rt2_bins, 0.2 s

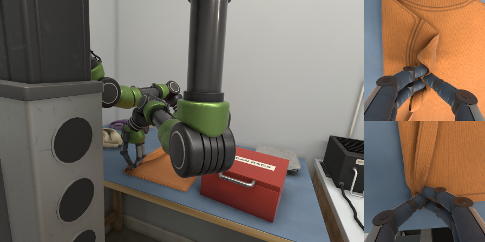R 291 65 31, 0 0 -100, -1 -100 0, 0, tips 0 -6 145, 12 5 146, -12 6 146. L 581 3 47, 0 1 -100, -1 -100 -1, 0, tips 0 7 146, 12 -5 147, -12 -5 147. Base. Camera -326 -361 397, 90 36 -25, 39 -92 7

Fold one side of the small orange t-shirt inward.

0 128 126 126 128 128 128 255 128 128 128 128 128 128 128 128 128 128 125 122 128 128 128 255 128 128 128 128 128 128 128 128 128 128 128 128
